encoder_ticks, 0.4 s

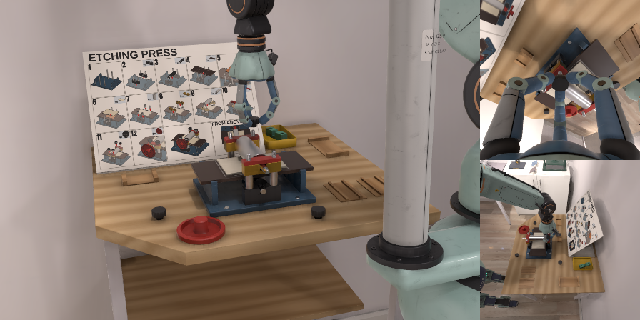R joints -23 33 90 -3 53 -166, 499 210 144, -1 -1 -100, -98 -19 1, 22, tips 0 -18 146, 17 11 145, -16 9 146. Torso joints 308. Base. Camera -558 561 482, 89 -27 -36, -30 -95 -2
1789,2423,3072,2016,2646,156,22,0,-18,146,17,11,145,-16,9,146,308,0,0,2048

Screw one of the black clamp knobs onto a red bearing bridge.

1790,2425,3073,2019,2640,142,8,0,-9,142,6,5,140,-4,2,140,308,0,0,2048
